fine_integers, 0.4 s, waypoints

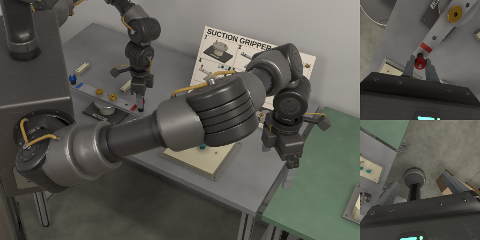R 573 -267 419, 0 0 -100, 0 -100 0, 110. L 382 379 118, 0 0 -100, 36 93 0, 26. Base. Camera 103 -1017 1311, 22 71 -67, 96 -26 3
57290,-26746,41856,31413,-14,-3,11000,38247,37896,11772,-5752,-30871,17,2608,0,0,0

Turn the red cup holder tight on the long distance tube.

57349,-26758,41805,31417,-12,3,11000,38376,37809,11753,-19908,-24279,-1,49,9,3,1
